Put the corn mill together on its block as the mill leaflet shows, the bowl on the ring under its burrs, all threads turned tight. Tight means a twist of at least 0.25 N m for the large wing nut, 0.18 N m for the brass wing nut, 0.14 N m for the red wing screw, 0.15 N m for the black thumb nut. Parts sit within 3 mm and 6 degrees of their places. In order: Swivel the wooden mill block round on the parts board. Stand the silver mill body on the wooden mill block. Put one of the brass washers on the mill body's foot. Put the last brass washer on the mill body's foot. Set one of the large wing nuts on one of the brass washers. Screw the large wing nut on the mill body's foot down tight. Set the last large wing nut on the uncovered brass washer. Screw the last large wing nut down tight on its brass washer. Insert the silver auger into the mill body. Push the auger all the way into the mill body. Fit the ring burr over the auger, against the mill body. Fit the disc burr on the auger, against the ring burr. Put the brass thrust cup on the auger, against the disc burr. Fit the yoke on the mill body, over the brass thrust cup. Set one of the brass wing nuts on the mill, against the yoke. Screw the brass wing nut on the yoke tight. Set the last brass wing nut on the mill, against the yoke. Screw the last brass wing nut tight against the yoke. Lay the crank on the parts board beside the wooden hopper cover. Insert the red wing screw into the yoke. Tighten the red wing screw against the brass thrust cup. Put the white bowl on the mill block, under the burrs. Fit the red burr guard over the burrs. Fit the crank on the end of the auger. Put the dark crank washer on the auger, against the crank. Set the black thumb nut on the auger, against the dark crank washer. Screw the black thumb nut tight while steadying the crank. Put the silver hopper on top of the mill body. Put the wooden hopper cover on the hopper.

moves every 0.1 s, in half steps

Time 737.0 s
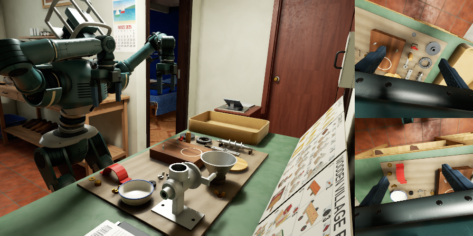C516 R434554475501600500547499588110e387511417 L489550527499600500546500589110e473490600

hold
R500494500 L500494500
R500482500e500482500 L500482500e500482500
R500466500e500464500 L500466500e500464500
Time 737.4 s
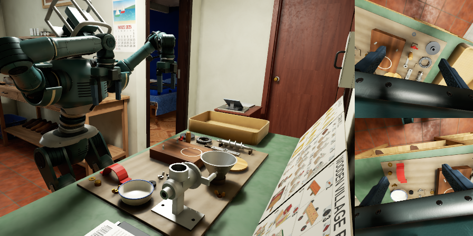C516 R434552475500600500547499588110e387510417 L490548527499600500546500589110e473489600

R500452500e500452500 L500452500e500454500
R500448500e499452502 L500448500e498454499
R500450500e500456500 L500452500e498456499
R500454500e502458501 L500456500e500456500
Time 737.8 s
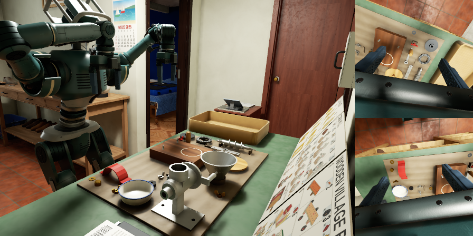C516 R434541475501600500547499588110e387500417 L490537527499600500547500588110e473479600

R500458500e500458500 L500456500e500456500
R500464500e500458500 L500462500e502458501
R500480500e501470498 L500478500e503468499
L500494500
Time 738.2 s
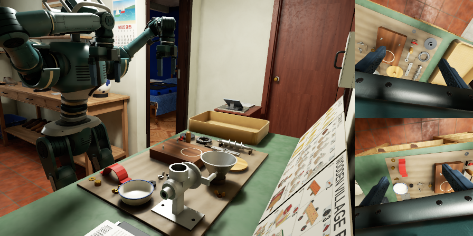C516 R434534475501600500547499588110e387492417 L489531527499600500546500589110e473471600

hold
hold
hold
hold
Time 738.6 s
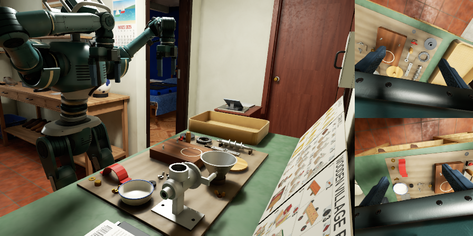C516 R434535475501600500547499588110e387492417 L489531527499600500546500589110e473471600

L502500496
L507500486501502498500
L516504465502506496500e517512464
L524508440503508495500e530524443
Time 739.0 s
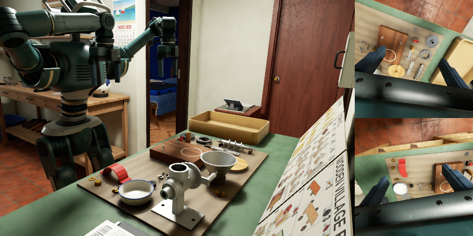C516 R434535475501600500547499588110e387492417 L491531524500600501548499588110e475471597

L528514420501510494500e535534424
L526522407500512496500e535542412
L520530402499512497500e534556405
L511536402497510501500e529564409
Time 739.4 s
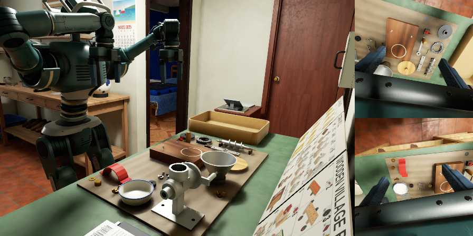C516 R434535475501600500547500588110e387492417 L496536504503600502556497583110e482480579

L504538414498508504500e521562421
L499534432497506505500e514554435
L497526453e508540459
L497514476
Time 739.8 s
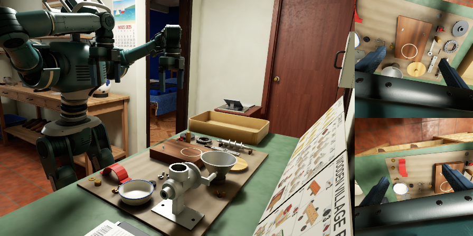C516 R434535475501600500547499588110e387492417 L496542491500600500558499581110e485491565

hold
L498500499499500502500
hold
hold
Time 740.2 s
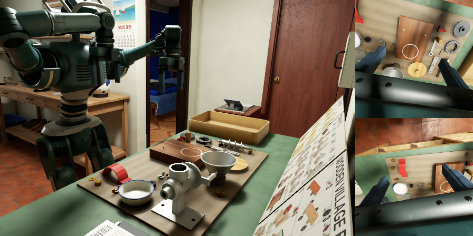C516 R434535475501600500547499588110e387492417 L496543491500600500558500581110e485492564

L502552501500500500476
L502604501500500500460
L503632504500500500460
L504628502500498500460
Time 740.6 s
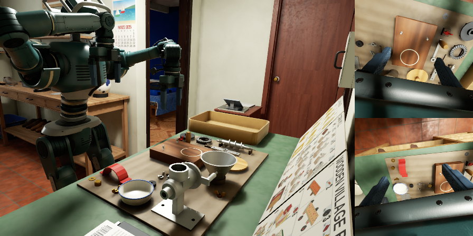C516 R434535475500600500547499588110e387492417 L496563491500600500558500581086e488500565

L501626503500498500467
L501624503e508554489
L501612503500500500500
R500500500 L502590501
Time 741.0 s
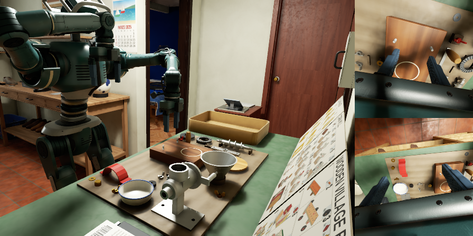C516 R434535475501600500547499588110e387492417 L496588491499600501558500582058e490512563

L500554500
hold
hold
hold
hold
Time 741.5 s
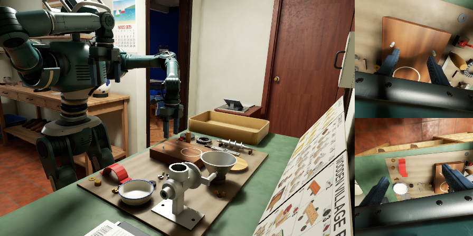C516 R434535475501600500547499588110e387492417 L496592492499600501558500582058e490516563

L500516500
L500534500
L498540499
L500534500
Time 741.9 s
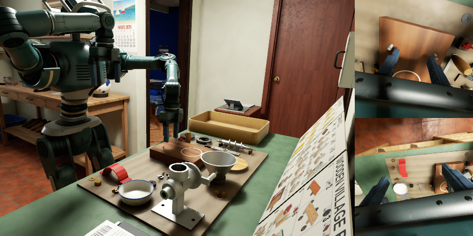C516 R434535475501600500547499588110e387492417 L496598491499600501558500582058e490518562

L500528500
L499524502
L500516500
L500508500500500500530
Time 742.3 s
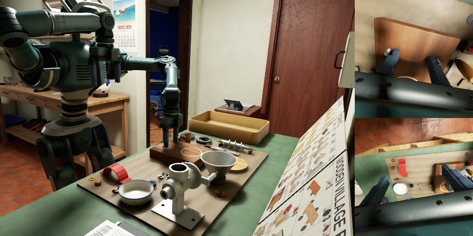C516 R434535475501600500547499588110e387492417 L496602492499600501558500582058e489521561

hold
hold
hold
hold
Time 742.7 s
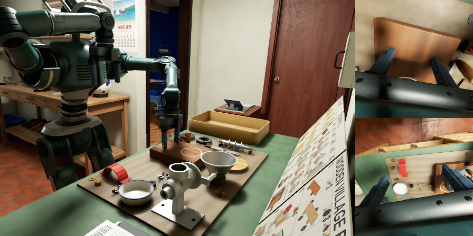C516 R434535475501600500547499588110e387492417 L496603492499600501558500582076e489521561

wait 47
L500502500
hold
L500502500500498500500
L499502497500492500500
L497502494500484500500
L493502487500472500500
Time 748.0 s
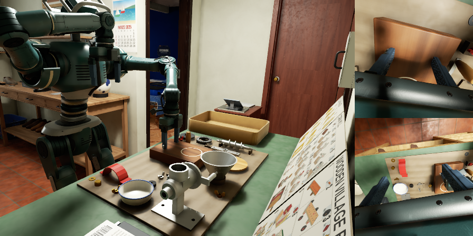C516 R434535475501600500547499588110e387492417 L496603491499600501555500583076e489522561

L489502483500462500500
L481502481500458500500
L471502478500458500500
L461502475500460500500
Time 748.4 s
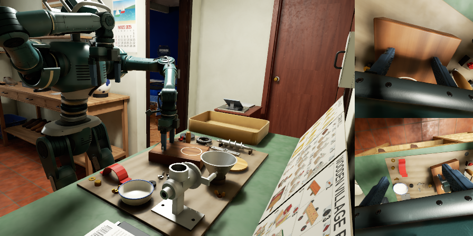C516 R434535475500600500547499588110e387492417 L492603488499600501532500595076e488522557

L458502473500460500500
L455502474500458500500
L458502473500456500500
L466502471500454500500
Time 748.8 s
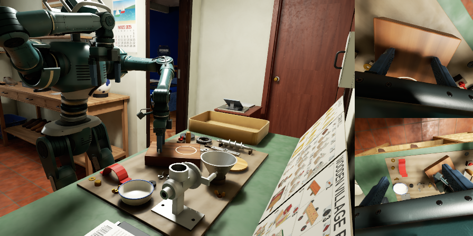C516 R434535475500600500547500588110e387492417 L485603483500600501504499600076e486521552

L475502471500452500500
L487502473500450500500e486498475
L495502475499446502500e486500470
L504502475500444500500
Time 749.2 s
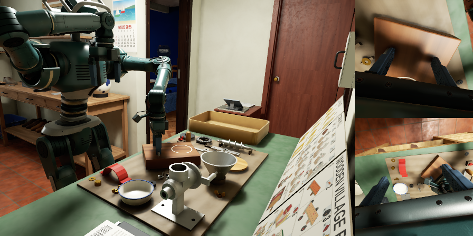C516 R434534475501600500547499588110e387492417 L482603477499600501472499596076e483521547

L509502478500440500500
L512502481500440500500
L508502484500440500500
L501502489500446500500
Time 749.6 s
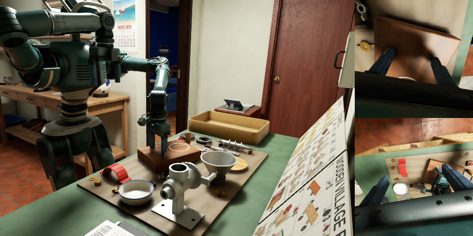C516 R434535475501600500547499588110e387492417 L483603473499600500441499581076e481522543

L498502495500450500500
L496502498500464500500
L498502499500474500500
L498502499500484500500
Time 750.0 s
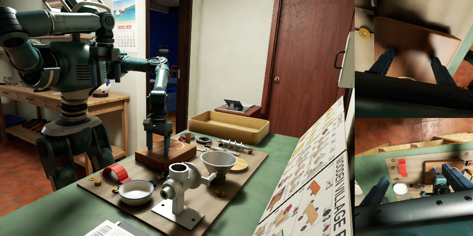C516 R434535475501600500547499588110e387492417 L484603472500600501419499559076e480522542

L498502499500492500490
L498502499500494500490
L498500499500496500490
L500498500500498500496
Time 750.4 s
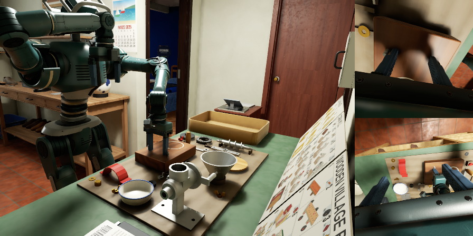C516 R434535475501600500547499588110e387492417 L483603472500600501417499556063e480522542

hold
L500500500
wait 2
L500482500
L500462500
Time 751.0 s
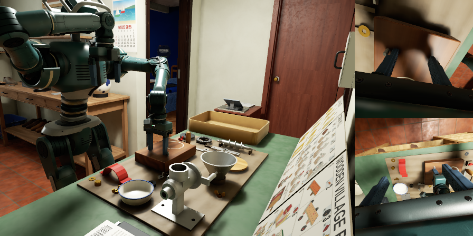C516 R434535475501600500547499588110e387492417 L483603472500600501417499556062e480522542

L500450500
L500454500
L500472500
hold
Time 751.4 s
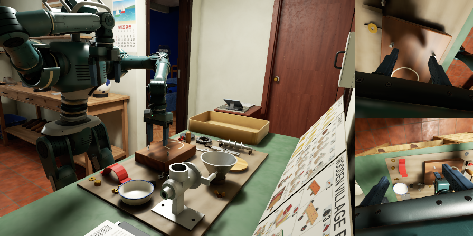C516 R434534475501600500547499588110e387492417 L483593472500600501417499556062e481516544

L500500500
hold
L499496502
L496476516
L492458537
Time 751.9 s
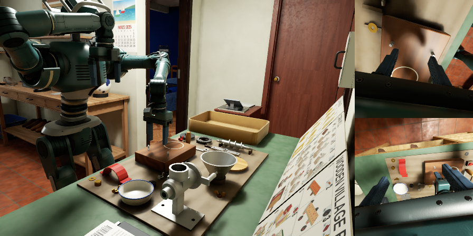C516 R434535474501600500547499588110e387492417 L483591473500600501417499556062e482515545

L487464572
L482486603
L480500620e532464603
L477502621e525472603
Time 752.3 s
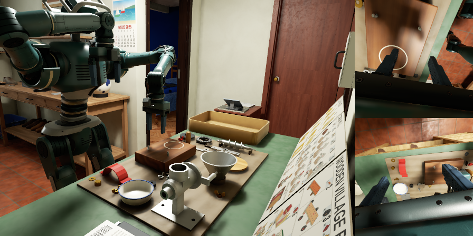C516 R434535475501600500547499588110e387492417 L480587492500600500417500556062e489507562

L475500620e518478604
L478500615e511484600
L486502574
L494502529
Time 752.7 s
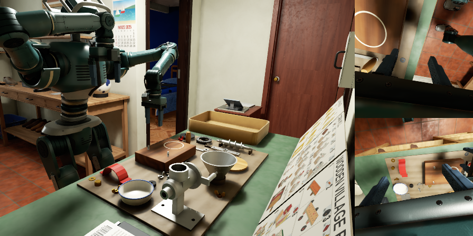C516 R434535475501600500547499588110e387492417 L476586514500600500417500556062e491504581

hold
hold
hold
hold
